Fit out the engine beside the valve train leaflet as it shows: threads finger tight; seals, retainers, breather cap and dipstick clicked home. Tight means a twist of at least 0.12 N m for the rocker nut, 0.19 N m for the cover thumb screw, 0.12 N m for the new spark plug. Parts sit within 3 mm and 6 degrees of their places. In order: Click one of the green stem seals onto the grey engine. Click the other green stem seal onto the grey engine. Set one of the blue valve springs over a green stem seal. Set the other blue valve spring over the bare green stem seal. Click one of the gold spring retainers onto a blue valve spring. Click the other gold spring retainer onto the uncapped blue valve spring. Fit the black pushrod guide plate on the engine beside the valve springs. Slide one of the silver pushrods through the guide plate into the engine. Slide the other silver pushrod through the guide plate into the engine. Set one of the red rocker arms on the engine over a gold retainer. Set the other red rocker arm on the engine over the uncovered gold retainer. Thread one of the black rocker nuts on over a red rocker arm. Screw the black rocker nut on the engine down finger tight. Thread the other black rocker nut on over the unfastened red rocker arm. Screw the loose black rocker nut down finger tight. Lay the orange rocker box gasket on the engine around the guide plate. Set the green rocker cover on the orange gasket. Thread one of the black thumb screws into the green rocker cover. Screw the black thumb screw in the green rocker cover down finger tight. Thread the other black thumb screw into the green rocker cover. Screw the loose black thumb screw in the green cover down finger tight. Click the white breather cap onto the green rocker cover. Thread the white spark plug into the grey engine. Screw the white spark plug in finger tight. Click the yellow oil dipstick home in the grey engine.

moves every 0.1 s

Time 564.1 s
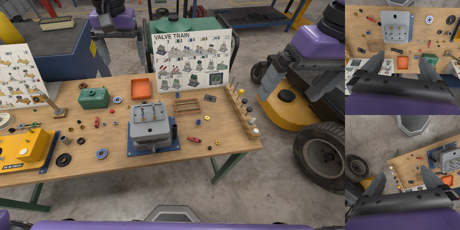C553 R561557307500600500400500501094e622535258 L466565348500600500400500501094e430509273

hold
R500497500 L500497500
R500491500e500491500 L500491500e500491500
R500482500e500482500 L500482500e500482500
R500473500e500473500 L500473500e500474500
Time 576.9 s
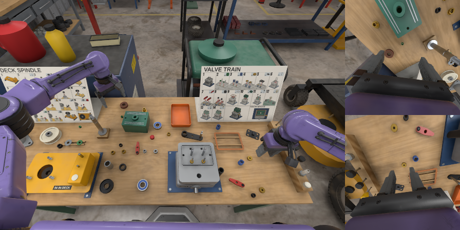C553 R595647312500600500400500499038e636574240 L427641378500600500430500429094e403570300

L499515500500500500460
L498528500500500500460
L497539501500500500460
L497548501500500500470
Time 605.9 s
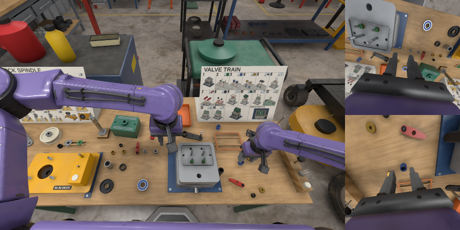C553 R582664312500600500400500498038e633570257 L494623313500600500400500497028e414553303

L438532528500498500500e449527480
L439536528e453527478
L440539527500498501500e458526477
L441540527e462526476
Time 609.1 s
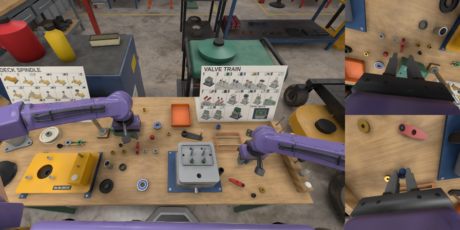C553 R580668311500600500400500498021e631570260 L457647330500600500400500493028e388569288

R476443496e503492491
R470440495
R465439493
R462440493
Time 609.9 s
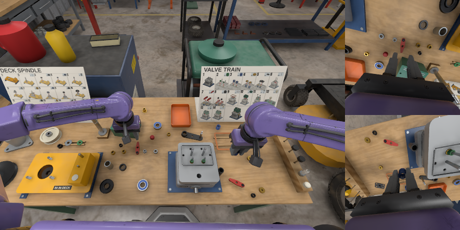C553 R559632308500600500400500498021e629559264 L457647330500600500400500493028e388569288

R447453490e472462534
R442459489e465461537
R438468488e457461540
R434477487e451463541
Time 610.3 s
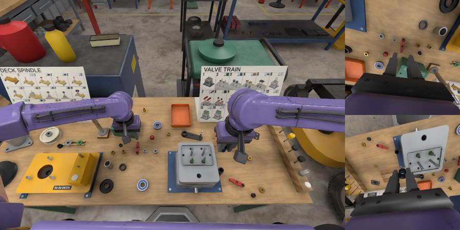C553 R542619305501600500400501498021e619547275 L457647330500600500400500493028e388569288

R435490487e447471541
R439502488e447480539
R453514490e457492532
R468522494e468501525
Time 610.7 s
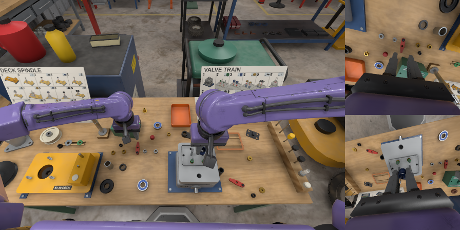C553 R524618301501600500400501498021e603539288 L457647330500600500400500493028e388569288

R483522496e482506516
R492519498e490508511
R497513499
R499508500
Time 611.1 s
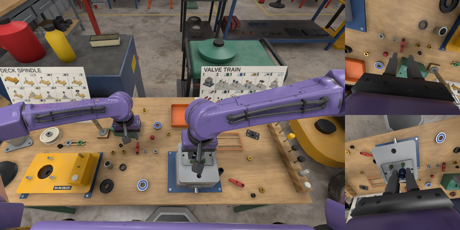C553 R519624300500600500400500498021e598541292 L457647330500600500400500493028e388569288

R499504500
hold
hold
hold
R500501499
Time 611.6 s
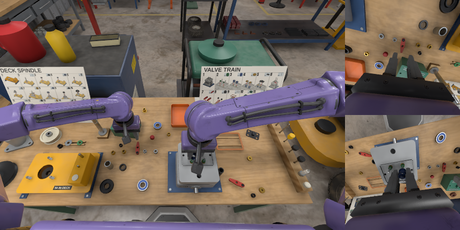C553 R519625300500600500400500498021e598541292 L457647330500600500400500493028e388569288

R499503499
R499511499
R499519500
R500525500
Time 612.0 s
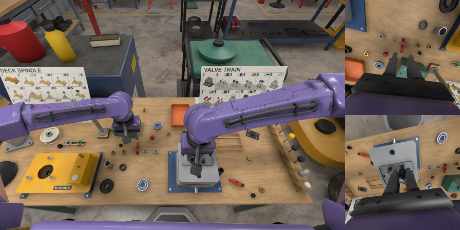C553 R519629300500600500400500498021e597542294 L457647330500600500400500493028e388569288

R500527500e496515509
R500523500
R500516500
R500509500
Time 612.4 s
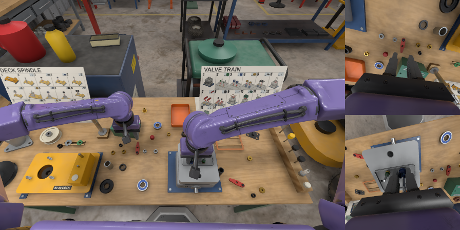C553 R519635300500600500400500498021e596546296 L457647330500600500400500493028e388569288

R500505500
hold
hold
hold
hold
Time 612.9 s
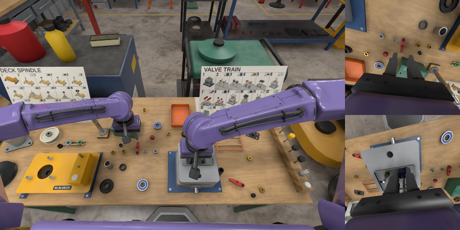C553 R519636300500600500400500498021e596547296 L457647330500600500400500493028e388569288

R500500499500501500510
hold
hold
hold
R500495500
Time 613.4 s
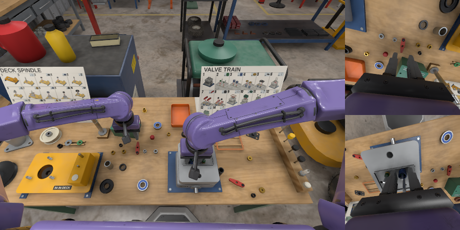C553 R519636300500600500400500499031e595546296 L457647330500600500400500493028e388569288

R501485500
R502471502e507487490
R504456505e512481484
R508452511500500500507e515482481
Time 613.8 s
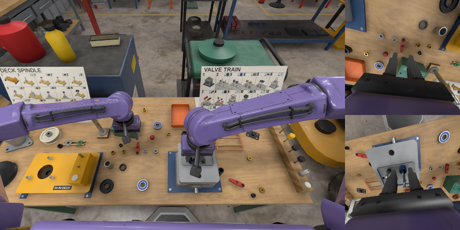C553 R520629300500600500400500499031e597543294 L457647330500600500400500493028e388569288

R513457518e517487481
R520472528e519498485
R527490538e520508489
R533506546e520517494
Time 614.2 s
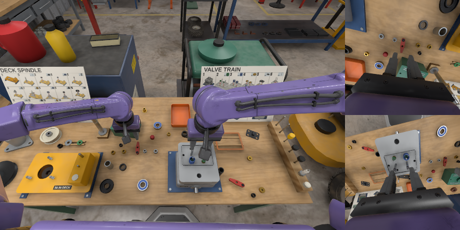C553 R525618308500600500400500499038e604541289 L457647330500600500400500493028e388569288

R538519550e518523497
R539526552e516526499
R540530553e512526501
R540532554e510526502
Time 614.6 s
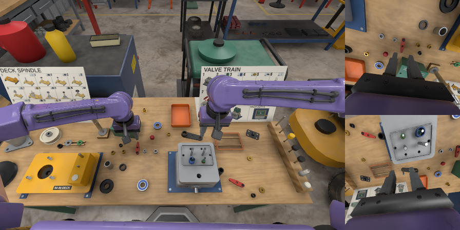C553 R536625324499600499400499499038e609548288 L457647330500600500400500493028e388569288

R541532554e506525504
R541533554e504525505
R540533554
R539534553
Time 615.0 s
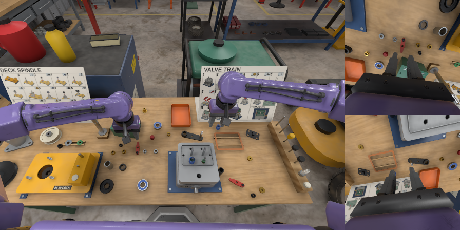C553 R548635341500600499400500499038e610556289 L457647330500600500400500493028e388569288

R538537552
R535542548
R531549542e488532514
R524552532
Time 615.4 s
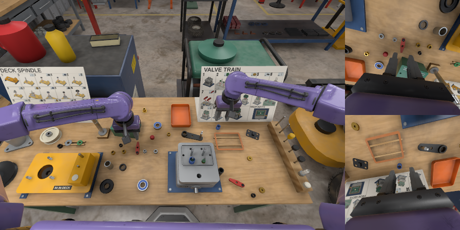C553 R559647356500600499400500499038e607564294 L457647330500600500400500493028e388569288

R516550521
R508541512
R504530506
R500519502
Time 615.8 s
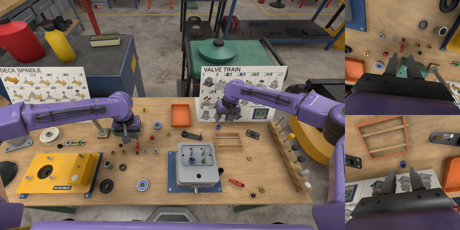C553 R564661361500600499400500499038e603571296 L457647330500600500400500493028e388569288

R500511501
hold
R500503500
hold
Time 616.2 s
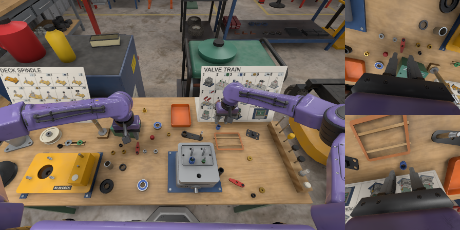C553 R564664362500600500400500499038e603573297 L457647330500600500400500493028e388569288

hold
hold
R498508497
R497516494
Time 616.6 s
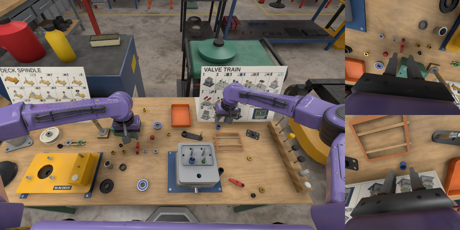C553 R563665361500600500400500499038e603573297 L457647330500600500400500493028e388569288

R497523494e498512500
R498525496e496514502 Le499503500
R499520498e496512502
R500514499e497509502
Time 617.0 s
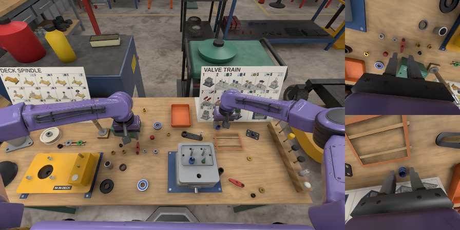C553 R563672360500600500400500499038e602577297 L457647330500600500400500493028e388570288

R500507500
R500503500
hold
R500500500500500500462
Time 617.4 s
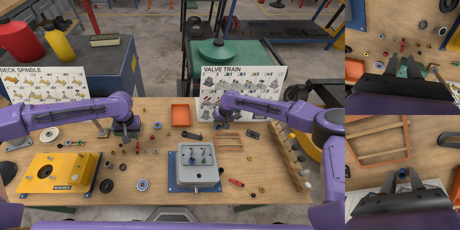C553 R563673360500600500400500499038e601577298 L457647330500600500400500493028e388570288

hold
hold
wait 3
R500490499
R500479496
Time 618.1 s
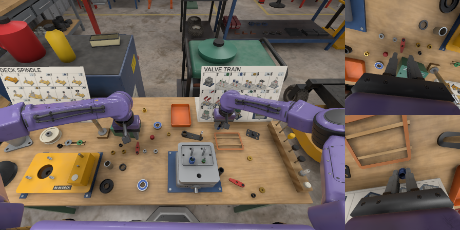C553 R563673360500600500400500499021e601577298 L457647330500600500400500493028e388570288

R501466486
R501458474e525475483
R497454460e531471475
R493454450e532474472
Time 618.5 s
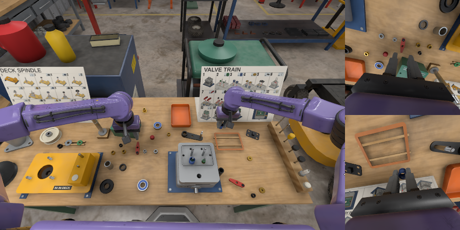C553 R563662354500600501400500499021e608570293 L457647330500600500400500493028e388570288

R488455444
R483456443
R479456444
R475457444
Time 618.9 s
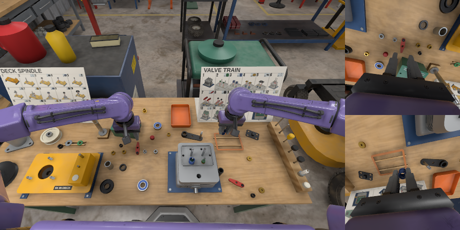C553 R558648337500600501400500499021e617563284 L457648330500600500400500493028e388571288

R472457445e509479483
R470457446e506481486
R469457447e501479490
R467456449e496477495
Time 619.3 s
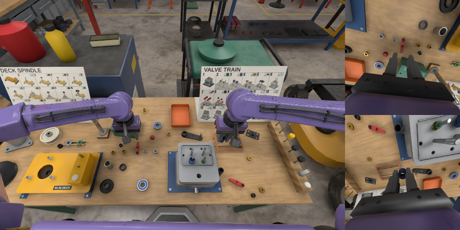C553 R550634320500600501400500499021e619555279 L457647330500600500400500493028e388570288

R463457451
R460460454
R460468461
R463479469
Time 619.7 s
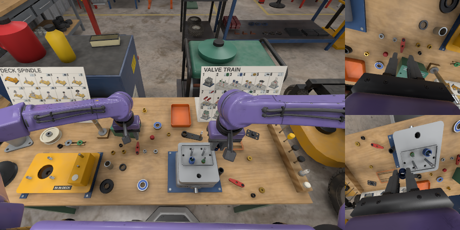C553 R538621306500600501400500499021e615546280 L457647330500600500400500493028e388570288

R471495479e479487515
R480509487e484498515
R489515493
R495515497
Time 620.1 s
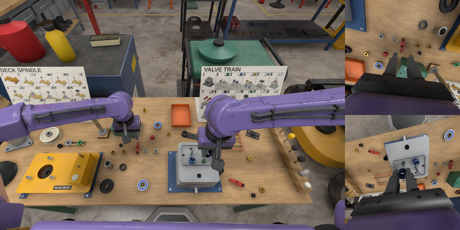C553 R531621301500600500400500499021e610543285 L457647330500600500400500493028e388570288

R498511499
R499507499
hold
R500502500
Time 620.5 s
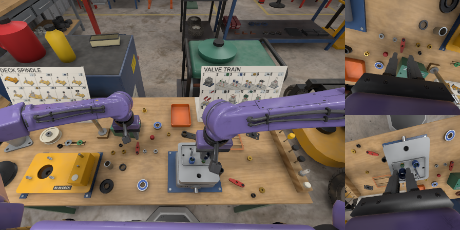C553 R530624300500600500400500499021e609544286 L457647330500600500400500493028e388570288

hold
hold
hold
R501500500
R501503500
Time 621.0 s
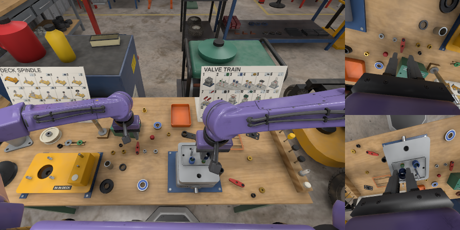C553 R530625300500600500400500499021e609544286 L457647330500600500400500493028e388570288

R501510499
R501519499
R500525500e497513509
R500527500e497515510
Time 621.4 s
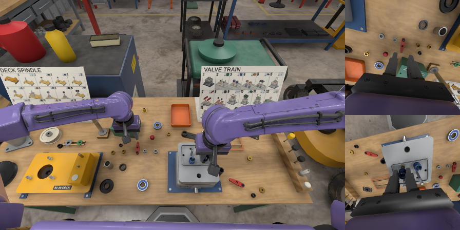C553 R530630300500600500400500499021e608546287 L457647330500600500400500493028e388570288

R500523500e498513508
R500516500e499508505
R500510500e499505503
R500505500e498503502
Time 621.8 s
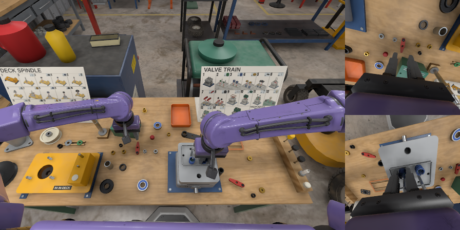C553 R530636300500600500400500499021e608550289 L457647330500600500400500493028e388570288

Re500502501
hold
hold
hold
R500500500500499500510
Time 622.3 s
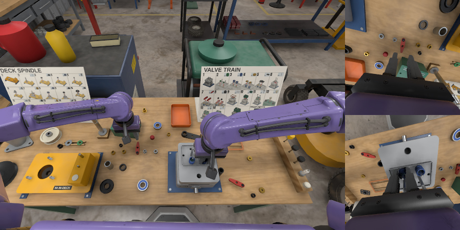C553 R530636300500600500400500499021e608550290 L457647330500600500400500493028e388570288

hold
hold
hold
R500494500
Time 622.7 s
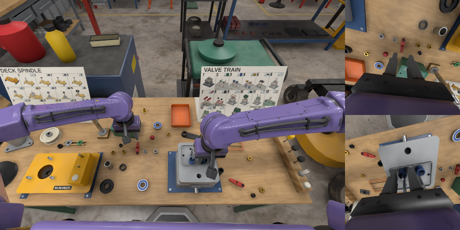C553 R530636300500600500400500498031e608551290 L457647330500600500400500493028e388570288

R500484499
R502470500
R505458501e509482482
R512455503500500500507e516485476
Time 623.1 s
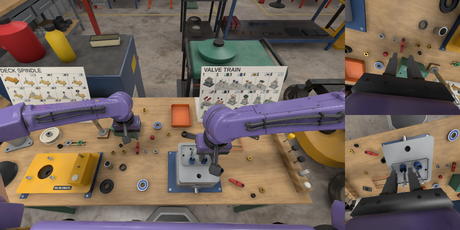C553 R531627301500600500400500499031e609546287 L457647330500600500400500493028e388570288

R523463506e524494471
R537478509e532506466
R552496513e539519460
R562511516e541532457
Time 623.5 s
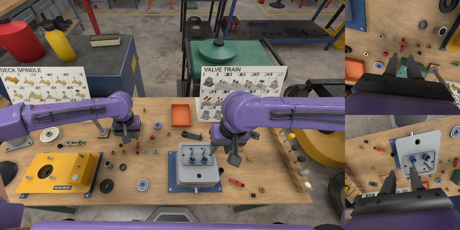C553 R543620304499600500400499498038e618547277 L457647330500600500400500493028e388570288

R567522518e540540454
R568530518
R567537517
R566541517
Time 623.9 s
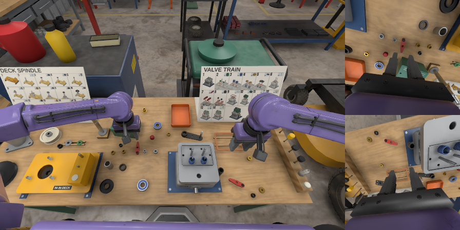C553 R563629310499600500400499498038e630559263 L457647330500600500400500493028e388570288

R564544516
R562547516
R560551515
R556556513
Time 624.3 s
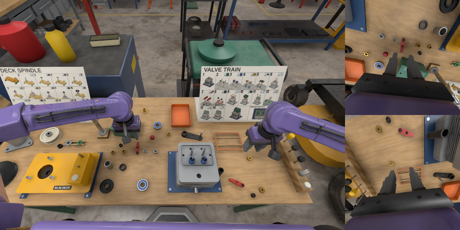C553 R582643315499600499400499499038e634567253 L457647330500600500400500493028e388570288

R551560512
R541560509
R529556506501500499500
R517546503
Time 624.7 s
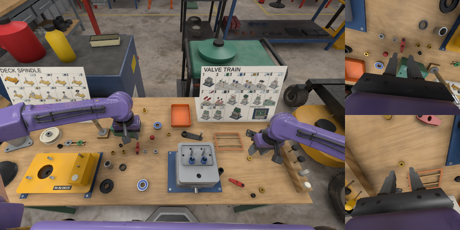C553 R594661318499600499400499499038e634570253 L457647330500600500400500493028e388570288

R508533502
R504521500
R501512500
hold
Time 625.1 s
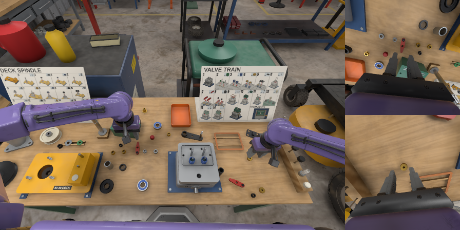C553 R595668318500600500400500499038e633571256 L457647330500600500400500493028e388570288

R500503500
hold
hold
hold
R498507498
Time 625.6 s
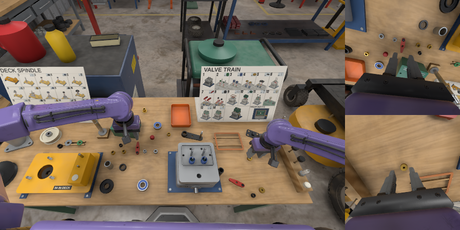C553 R595669319500600500400500499038e633571257 L457647330500600500400500493028e388570288

R496513497
R496519497e497504510
R497520498e497505510
R498517499e497505508 Le500502501
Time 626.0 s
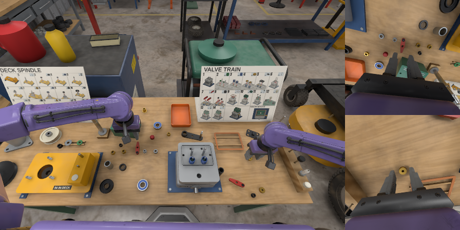C553 R594673318500600500400500499038e632571259 L457647330500600500400500493028e388570288

R499512499
hold
R500503500
hold
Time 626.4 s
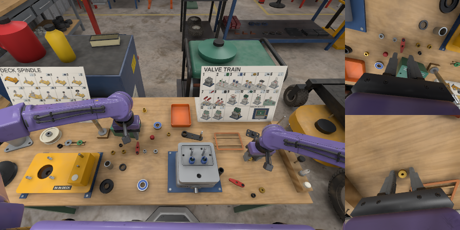C553 R594676318500600500400500499038e631572261 L457647330500600500400500493028e388570288

R500500500500500500462
R500500500
hold
hold
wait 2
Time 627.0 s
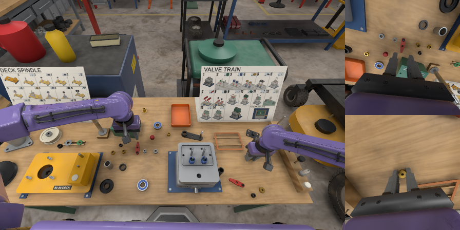C553 R594676318500600500400500499022e631572261 L457647330500600500400500493028e388570288

R499490500
R497478499
R490461498
R482448495
